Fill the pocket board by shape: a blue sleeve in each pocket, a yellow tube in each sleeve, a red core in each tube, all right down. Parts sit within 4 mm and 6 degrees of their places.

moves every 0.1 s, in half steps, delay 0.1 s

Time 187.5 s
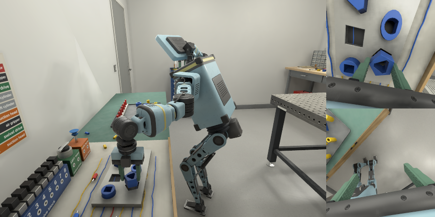C519 R541554677500600499549501587110e598536714 L463622390500600500600500496051e519566443

hold
L500502498
L500506498
L500508500
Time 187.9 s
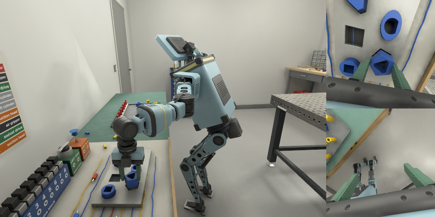C519 R541554677500600499549501587110e598536714 L463622390500600500600500496051e519566443

L500508500
L500508500
L500510500
L500514500
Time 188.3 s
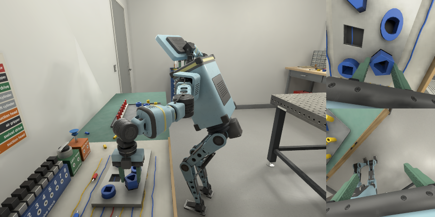C519 R541554677500600499549501587110e598536714 L463624390500600500600500496051e519566443

L500516500
L500516500
L500514500
L500508500
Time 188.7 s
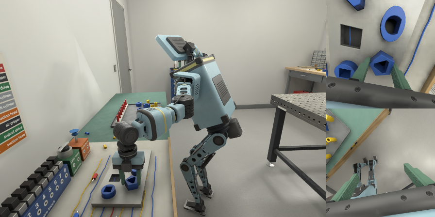C519 R541554677500600499549501587110e598536714 L463627390500600500600500496051e519567443

hold
hold
L500504500500500500511
hold
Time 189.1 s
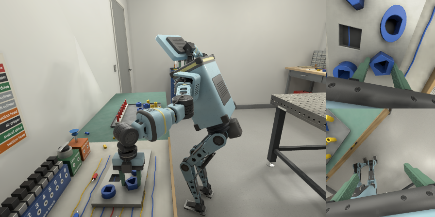C519 R541554677500600499549501587110e598536714 L463628390500600500600500496051e518568443

hold
hold
L500488500
L500470500e500496498
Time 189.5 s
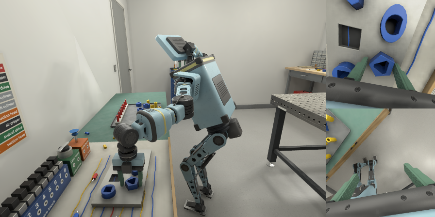C519 R541554677500600499549501587110e598536714 L463628390500600500600500496062e518568443

L499452506
L497438521500498500500
L495446547500496500500
L491472582502494500500
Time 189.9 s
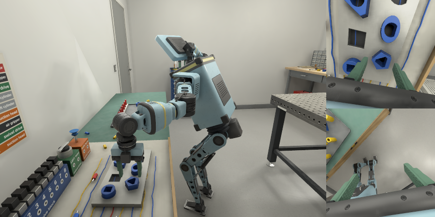C519 R541554677500600499549501587110e598536714 L462617393500600500600500497062e521565442

L486494614502492500500e557506501
L483500634502490500500e547512501
L482502645502490500500e537508502
L483502648502490500500e523506502
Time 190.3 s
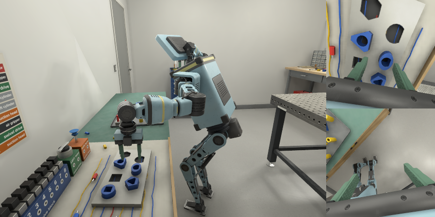C519 R541554677500600500549501587110e598535714 L459615418500600500600500503062e531564442

L485502648502488500500e506506501
L485500648502488500500e492504499
L485502648502490500500e475504498
L485502648504490499500e459502498
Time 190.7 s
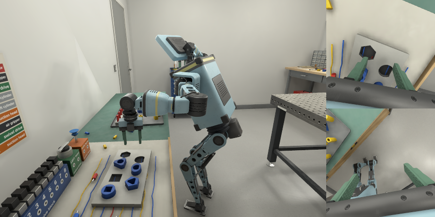C519 R541554677500600500549501587110e598536714 L456615449500600499599501512062e533565443

L485502648504488499500e445498499
L487502648502490500500e431498501
L487500648502490500500e414498505
L487500648502490500500e395498515
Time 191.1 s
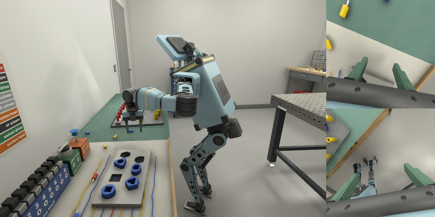C519 R541554677500600499549501587110e598536714 L453615480499600499598501519062e522565442

L487500650502490500500e380496525
L489502648502488500500
L491500647502488500500
L491500647502490500500
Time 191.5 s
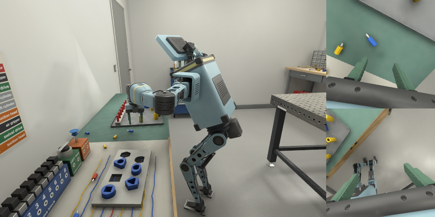C519 R541554677500600500549501587110e598536714 L450615512499600499596501528062e497564447

L491500645500490500500
L490500643500488500500
L491500645502488500500e385492617
L492500645502490500500e400488625
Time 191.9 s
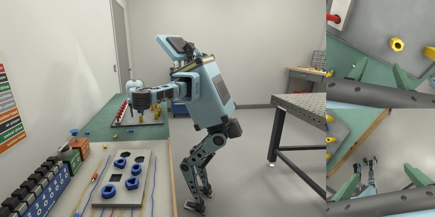C519 R541554677500600500549501587110e598536714 L448615544499600499593501535062e468563466

L492498645500490500500e414494633
L492500645500490500500e429498641
L492500645500490500500e445496642
L492500643502490500500e463496637
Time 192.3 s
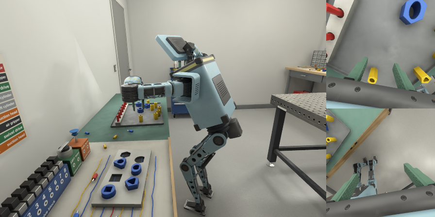C519 R541554677500600500549501587110e598536714 L446615575500600499591501542062e448562495

L493504633502490502500
L493512612500492502500
L495520582500494500500
L495524545502496502500
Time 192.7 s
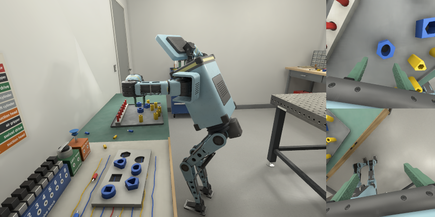C519 R541554677500600499549501587110e598535714 L445616602500600498587501548062e442562524

L497522519502498502500
hold
hold
hold
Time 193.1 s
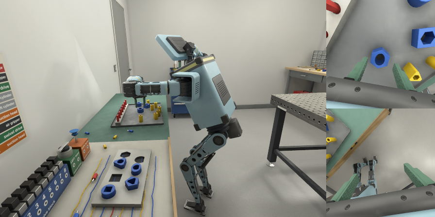C519 R541554677500600500549501587110e598536714 L444620606499600499587501550062e443564530

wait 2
L496512499
L496522499
L498530498
L500530500
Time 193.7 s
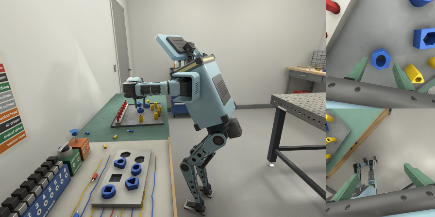C519 R541554677500600499549501587110e599536714 L444622606499600499587501550062e443565529

L500524500
L500514500
L500506500
hold
